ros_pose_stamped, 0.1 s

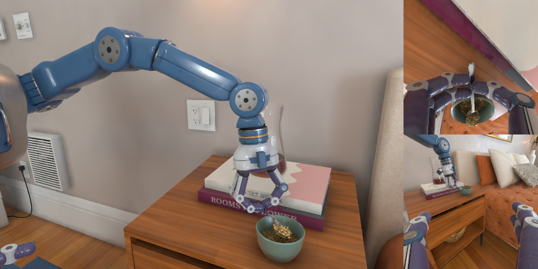R 539 -137 121, 65 74 -13, 75 -66 1, 126, tips 0 -75 146, 12 74 147, -12 74 147. L 729 245 48, 14 -9 -99, 81 58 6, 0, tips 0 10 129, 12 -9 129, -12 -5 130. Camera 844 -239 361, -44 85 -28, 89 44 -4
right_pose: {position: {x: 0.5393, y: -0.1375, z: 0.1205}, orientation: {x: -0.685, y: -0.313, z: -0.601, w: 0.269}}
right_gripper: {position: 0.1261}
right_thumb: {thumb_x: 0.0000, thumb_y: -0.0749, thumb_z: 0.1456}
right_index: {index_x: 0.0115, index_y: 0.0736, index_z: 0.1467}
right_middle: {middle_x: -0.0115, middle_y: 0.0736, middle_z: 0.1467}
left_pose: {position: {x: 0.7287, y: 0.2447, z: 0.0476}, orientation: {x: 0.457, y: 0.885, z: -0.008, w: 0.084}}
left_gripper: {position: 0.0000}
left_thumb: {thumb_x: 0.0000, thumb_y: 0.0099, thumb_z: 0.1294}
left_index: {index_x: 0.0115, index_y: -0.0089, index_z: 0.1292}
left_middle: {middle_x: -0.0115, middle_y: -0.0055, middle_z: 0.1301}

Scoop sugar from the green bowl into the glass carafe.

right_pose: {position: {x: 0.5388, y: -0.1374, z: 0.1208}, orientation: {x: -0.684, y: -0.314, z: -0.601, w: 0.269}}
left_pose: {position: {x: 0.7278, y: 0.2489, z: 0.0504}, orientation: {x: 0.454, y: 0.881, z: -0.027, w: 0.126}}
left_thumb: {thumb_x: 0.0000, thumb_y: 0.0077, thumb_z: 0.1279}
left_index: {index_x: 0.0115, index_y: -0.0084, index_z: 0.1291}
left_middle: {middle_x: -0.0115, middle_y: -0.0041, middle_z: 0.1294}
